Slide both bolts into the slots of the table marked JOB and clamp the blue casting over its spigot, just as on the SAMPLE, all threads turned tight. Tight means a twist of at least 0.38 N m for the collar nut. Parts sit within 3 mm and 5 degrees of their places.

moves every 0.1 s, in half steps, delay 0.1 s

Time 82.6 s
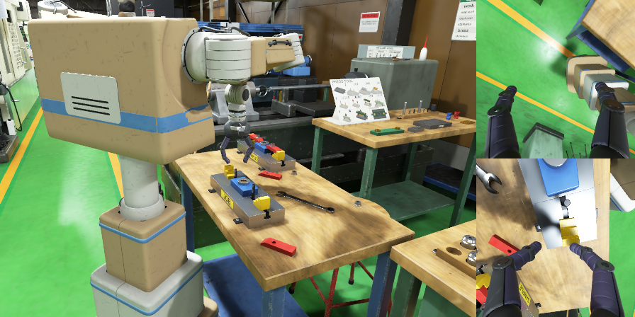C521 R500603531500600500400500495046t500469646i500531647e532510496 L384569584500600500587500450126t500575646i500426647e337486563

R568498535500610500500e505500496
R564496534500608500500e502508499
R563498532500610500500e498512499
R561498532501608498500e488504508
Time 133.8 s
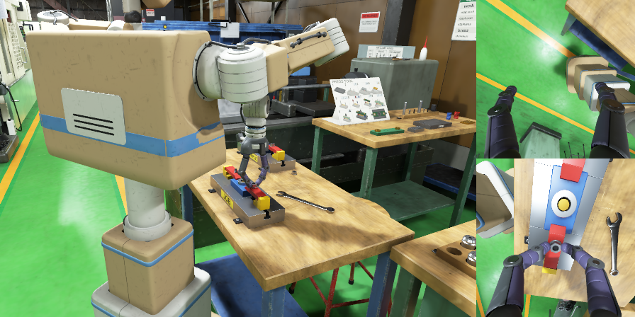C521 R512604482500600500586500552016t500484646i500516647e552502466 L392574567500600500586500450126t500575646i500426647e345495546

R499498498500616500500t500517492i500476488
R499498496500624500500
R499498496500622500500i500478490e502504499
R501498496500622500500
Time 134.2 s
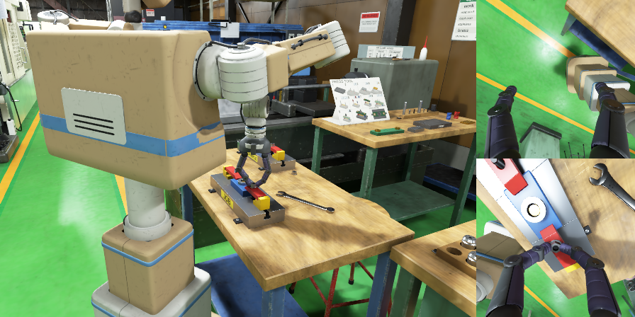C521 R512604482500600500597500474011t500486645i500514645e553504466 L392574567500600500586500450126t500575646i500426647e345495547

R499498498500624500500
R499498498500624500500
R499498498502622499500e500506500
R501498498502622499500
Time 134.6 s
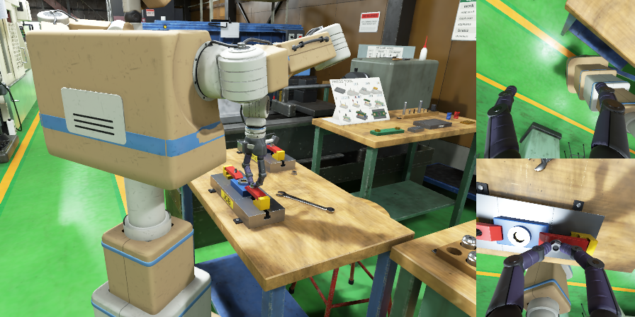C521 R512604482500600500543500410011t500486645i500514645e553505466 L392574567500600500586500450126t500575646i500426647e345495547

R499498498500622500500
R499498498500622500500
R499498498500624500500e502508499
R501498498500624500500
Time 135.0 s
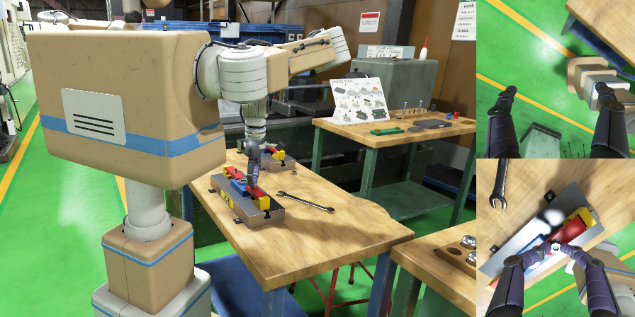C521 R512604482500600500459500409011t500486645i500514645e554507466 L392574567500600500586500450126t500575646i500426647e345495546

R501498498500624500500
R501498498500622500500e498502501
R501498498500622500500
R499498498500622500500
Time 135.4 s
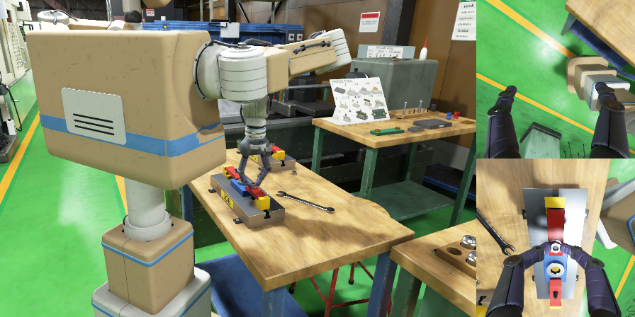C521 R512604482500600500404500472011t500486645i500514645e554508465 L392574567500600500586500450126t500575646i500426647e345495547

R499498498500624500500
R501498498499622498500
R501498498500624500500e501504498
R501498498500624500500
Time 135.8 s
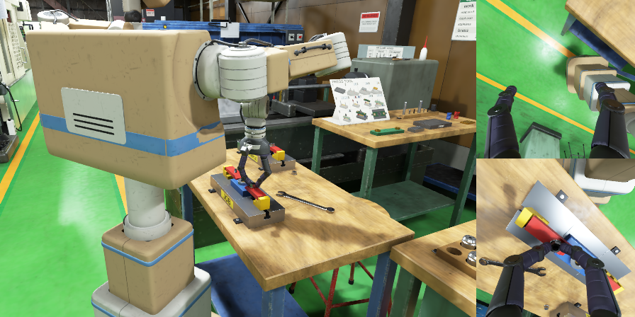C521 R511604482500600500417500555011t500486645i500514645e555510465 L392574567500600500586500450126t500575646i500426647e345494547

R501498498500622500500
R501498496500614500500
R501498496500576500500
R501498498500532500500
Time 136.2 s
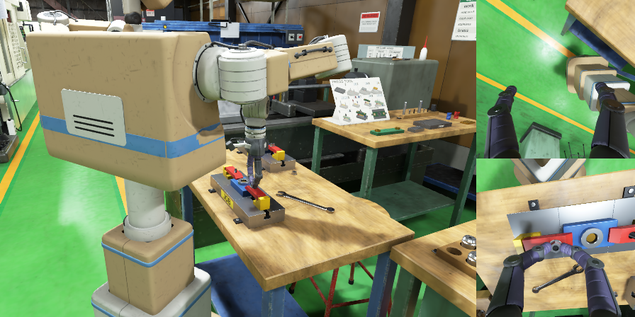C521 R512604482500600500482500598012t500486645i500514645e555511464 L392574567500600500586500450126t500575646i500426647e345495546

hold
hold
R499496496500498500500t500512495i500484494
R499496496500496500500t500504498i500494498
R501494498500492500500t500499500i500501500
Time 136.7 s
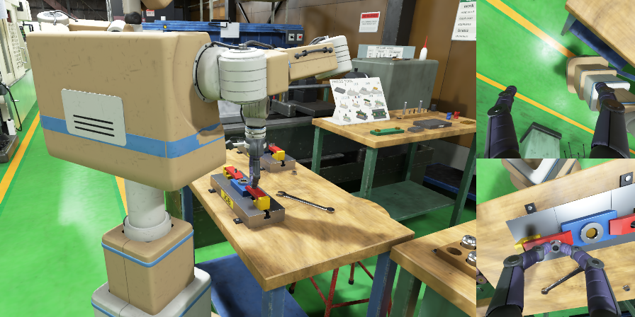C521 R512604482500600500488500599012t500486645i500514646e556511464 L392574567500600500586500450126t500575646i500426647e345495546

R501492498502484499500t500497500i500503500
R501494498502446499500t500497500e498488501
R499496496500406500500
R499498496500382500500
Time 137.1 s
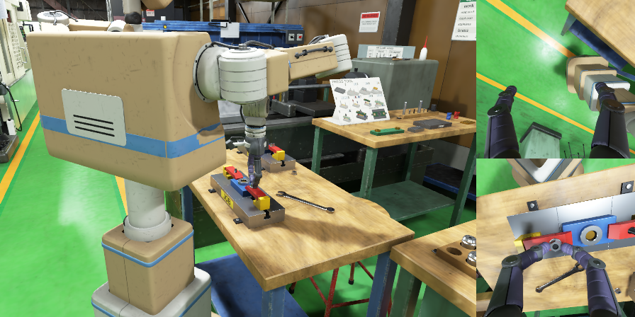C521 R512604482500600500472500596017t500483645i500516646e555510464 L392574567500600500586500450126t500575646i500426647e345495546

R499498496500378500500
R501498498500378500500e495490504
R501498498500378500500
R501498498500376500500t500499500i500501500
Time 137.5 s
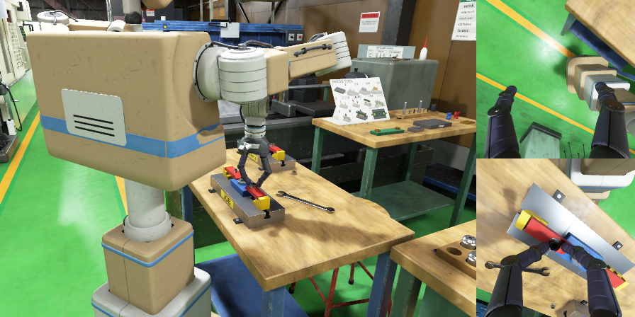C521 R511604482500600500410500543019t500481645i500517646e555509465 L392574567500600500586500450126t500575646i500426647e345495546

R501500496500376500500i500502500
R501498498500378500500
R499498498500380500500t500499501i500502501e495490504
R499498498500378500500
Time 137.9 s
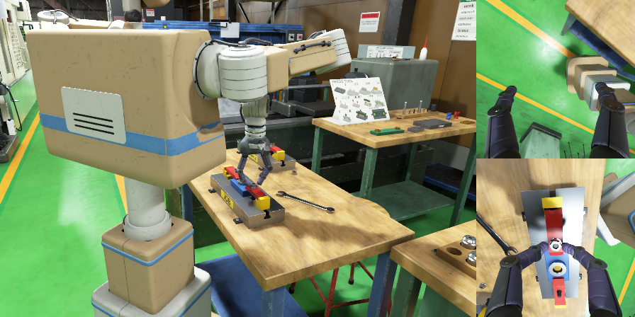C521 R512604482500600500409500459021t500480645i500518646e555508465 L392574567500600500586500450126t500575646i500426647e345494547

R501496496500376500500
R501496496500378500500
R501498496500378500500
R499498498500376500500e495490504
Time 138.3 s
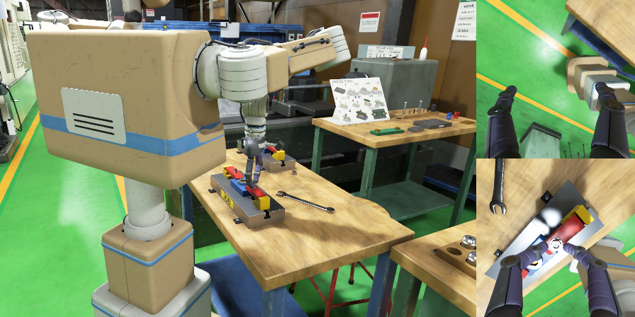C521 R512604482500600500471500404024t500480646i500520647e554506466 L392574567500600500586500450126t500575646i500426647e345494547

R501498498501378502500
R501498498501376502500
R501498496500378500500
R501498498502376499500e493490504
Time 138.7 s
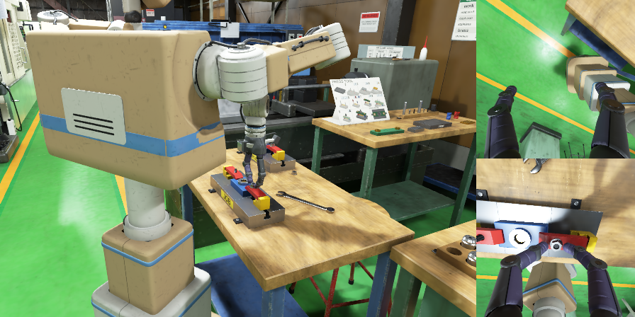C521 R512604482500600499555500416024t500480646i500520647e553505466 L392574567500600500586500450126t500575646i500426647e345495547

R499498498500378500500
R499498498500380500500
R501498496500378500500
R501500496501376502500
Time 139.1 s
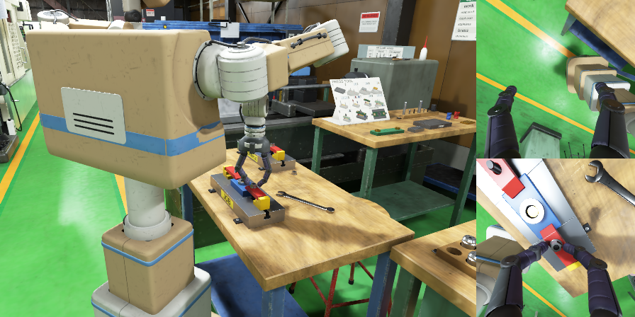C521 R511604482501600500599499487024t500480646i500520647e552503467 L392574567500600500586500450126t500575646i500426647e345494547

R501502496501386502500e499494498
R501502498500424500500
R499500498500468500500
hold
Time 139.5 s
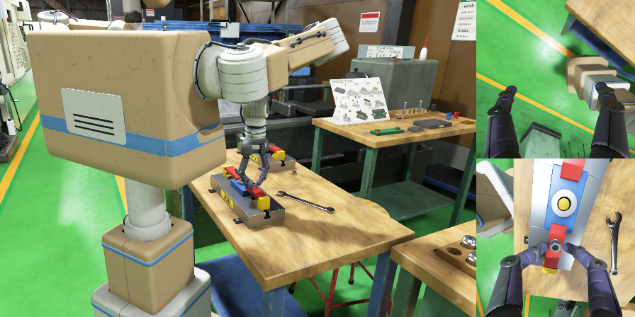C521 R512604482500600500581500558024t500480646i500520647e552502467 L392574567500600500586500450126t500575646i500426647e345495546

hold
R501498498500502500500t500506500i500494500
R501498498500504500500
R501500498500508500500t500506500i500494500
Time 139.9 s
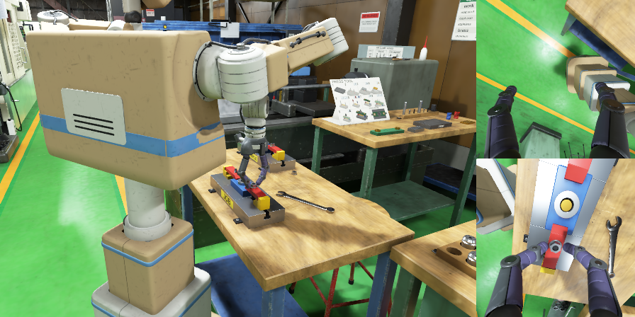C521 R512604482500600500580500560022t500481646i500519647e552502467 L392574567500600500586500450126t500575646i500426647e345495546

R501500496500518500500t500503498i500495498
R501498496502554499500t500508496i500489495
R501498498502594499500t500512494i500482492
R501498498500618500500t500514494i500481491
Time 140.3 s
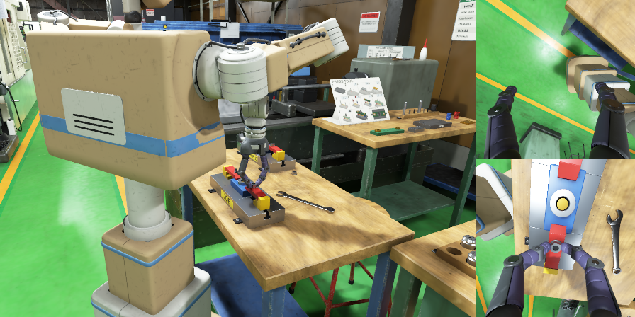C521 R512604482500600500589500545014t500485646i500515647e552503467 L392574567500600500586500450126t500575646i500426647e345495546

R499498498500622500500t500516493i500477489e504506499
R499498496500624500500t500516493
R499498496500622500500
R499498498500624500500e504506499
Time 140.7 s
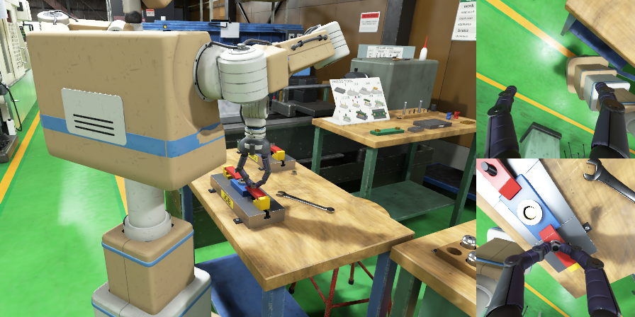C521 R512605482500600500593500464011t500486645i500513645e553504466 L392574567500600500586500450126t500575646i500426647e345495546

R499498498500624500500
R499498498502622499500
R501498498502622499500
R499498498502624499500e502504499
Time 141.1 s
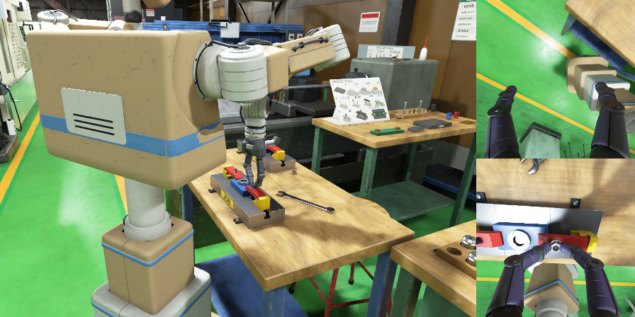C521 R512605482500600499533499406011t500486645i500513646e553506466 L392574567500600500586500450126t500575646i500426647e345495546

R501500498500624500500
R499498498500620500500
R501498498500624500500
R501500498502624499500e500504500
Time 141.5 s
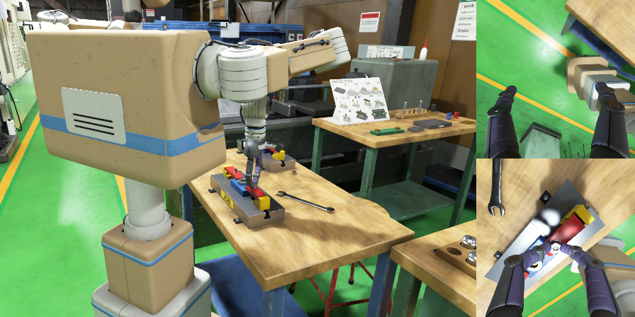C521 R512605482500600499450499413011t500486645i500513646e554507466 L392574567500600500586500450126t500575646i500426647e345495547

R501500498502622499500
R499498498500624500500
R499498498500622500500
R501500498500624500500
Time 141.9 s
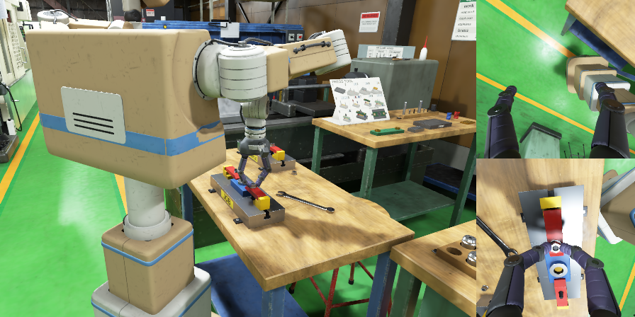C521 R511605482500600500402500482011t500486645i500513645e555509465 L392574567500600500586500450126t500575646i500426647e345494547

R501498498500622500500e501508498
R501498498500622500500
R501498498500622500500
R501498498500622500500e498502501
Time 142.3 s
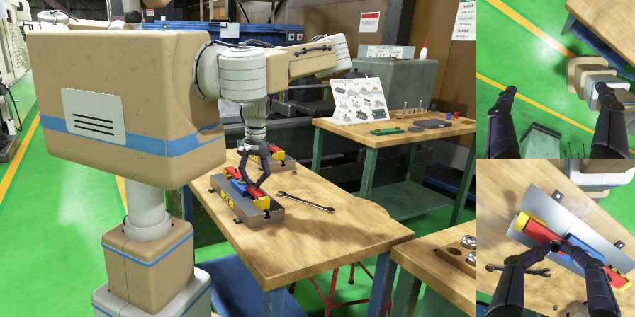C521 R511605482500600500423500563011t500486645i500513645e555510465 L392574567500600500586500450126t500575646i500426647e345495546

R501500498500616500500
R501498498500574500500
hold
hold
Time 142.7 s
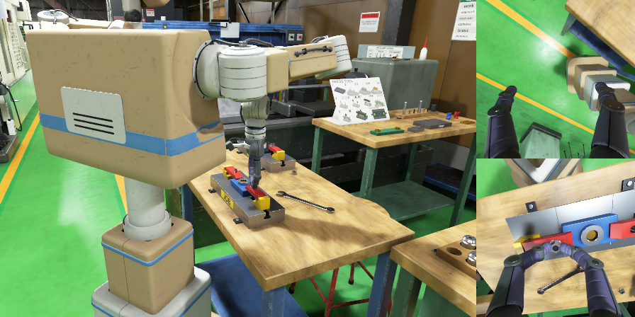C521 R512605482500600500486500599011t500486646i500513645e556511465 L392574567500600500586500450126t500575646i500426647e345494547

hold
R499498496500498500500t500509497i500488496
R499496496500496500500t500499500i500499500
R501494496500494500500t500498500i500502500
R501494498500484500500t500496500i500504500
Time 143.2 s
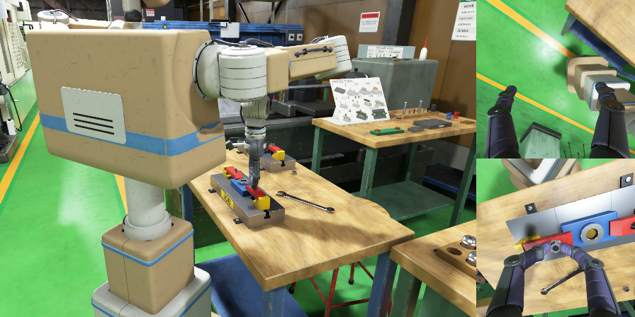C521 R511605482500600500487500599013t500485646i500514646e555511465 L392574567500600500586500450126t500575646i500426647e345494547

R501494498500446500500
R499496498500404500500
R499498496500384500500
R501498498500376500500t500499500i500502500e495488504
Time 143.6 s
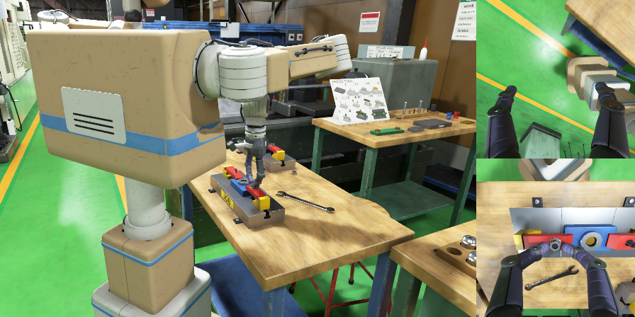C521 R512604482500600500454500589020t500481646i500518646e555510465 L392574567500600500586500450126t500575646i500426647e345494547

R501498498502378499500
R499498498502376499500
R501498496500380500500
R501498496500378500500
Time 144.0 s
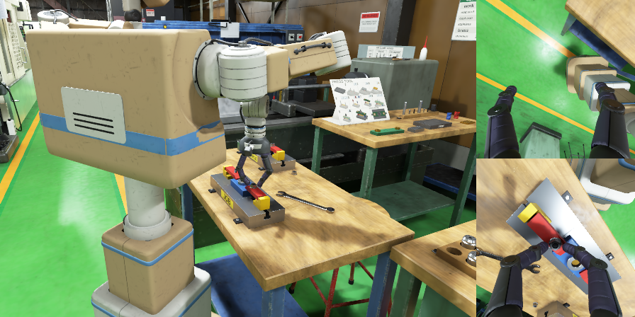C521 R512604482500600500402500522023t500480646i500519646e555509465 L392574567500600500586500450126t500575646i500426647e345494547

R501498498500380500500e498492501
R499498498500376500500
R499498498500378500500
R501498496500376500500
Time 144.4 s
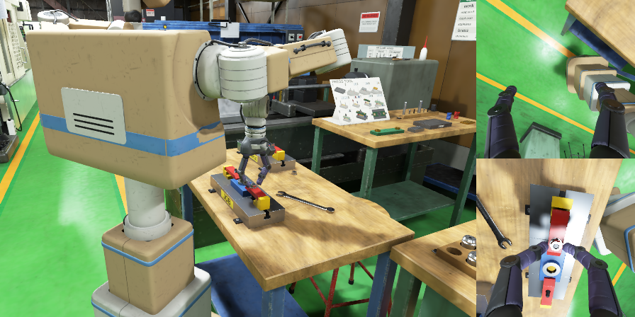C521 R512604482500600500420500440023t500480646i500519646e554508465 L392574567500600500586500450126t500575646i500426647e345495547

R501498496500376500500e498490501
R501498498500378500500
R499498498500378500500
R499496498500378500500
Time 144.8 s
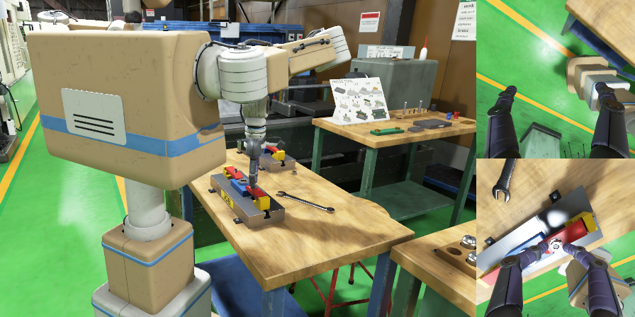C521 R512604482500600500494500400023t500480646i500519646e554506466 L392574567500600500586500450126t500575646i500426647e345495546

R501498496500378500500e495490504
R501498496500380500500
R501498498501378502500
R501498498501376502500
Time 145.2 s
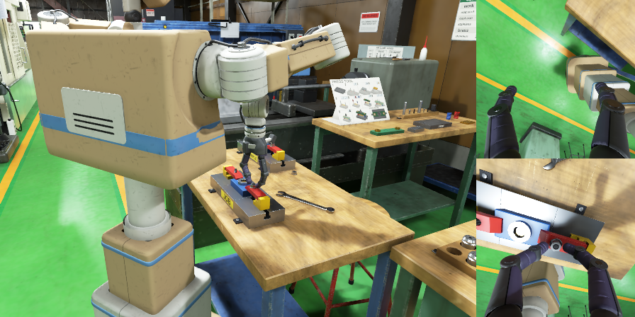C521 R512604482500600500571499430023t500480646i500519646e553504466 L392574567500600500586500450126t500575646i500426647e345494547

R501498498500376500500e496492501
R499498496500378500500
R499500496500378500500
R501502496500384500500
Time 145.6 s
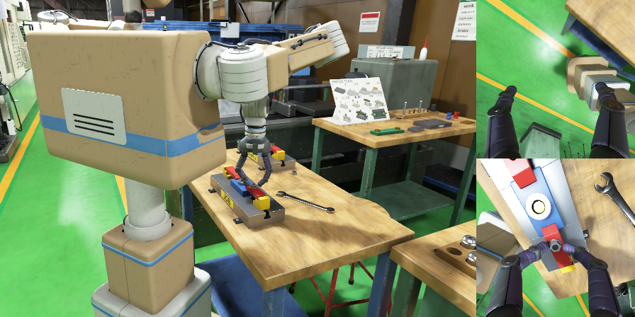C521 R512604482500600500600500509023t500480646i500519646e552503466 L392574567500600500586500450126t500575646i500426647e345495546

R501502498500426500500
R501500498501468502500e496494501
hold
hold
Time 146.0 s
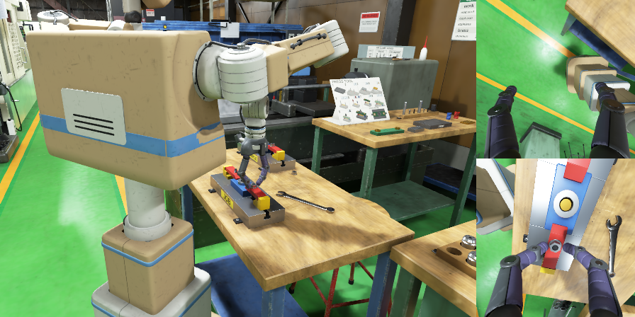C521 R512605482500600500580500560023t500480646i500519646e552503467 L392574567500600500586500450126t500575646i500426647e345495547

R499498496500504500500t500505500i500496501
R499500498
R501500498500506500500t500505500i500496500
R501498498500516500500t500501499
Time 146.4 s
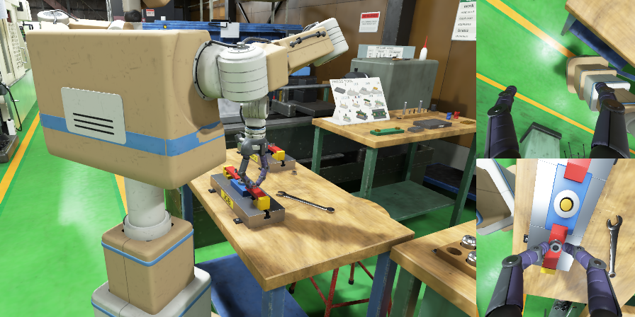C521 R511605482500600500581500559017t500483646i500517647e552502467 L392574567500600500586500450126t500575646i500426647e345494547

R501498496500554500500t500506498i500491497
R501498496502594499500i500490496
R501498498502616499500t500507497i500489496
R499498498500624500500t500508497i500489496
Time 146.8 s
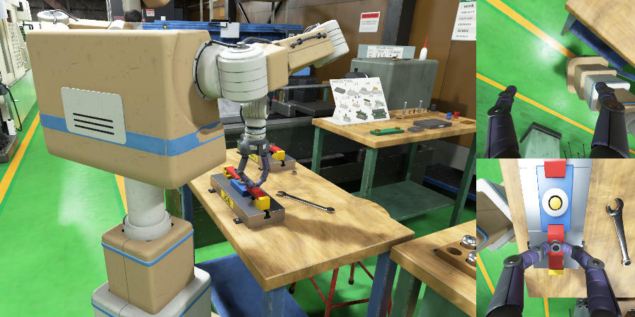C521 R512605482500600500596500527014t500485646i500515646e552503466 L392574567500600500586500450126t500575646i500426647e345494547

R499498498500624500500t500509497i500488496
R499498498500622500500t500509497i500486495e502504499
R501498498500620500500t500510496i500485494
R501498498500624500500t500511495i500483493
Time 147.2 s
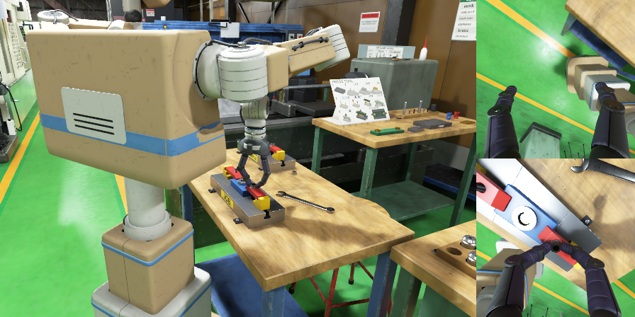C521 R512605482500600500583500445013t500486646i500515646e553506466 L392574567500600500586500450126t500575646i500426647e345494547

R499498496500624500500
R499498498502624499500t500513495i500481492e500506500
R499498498502624499500i500480491
R501498498500622500500t500514494i500480491
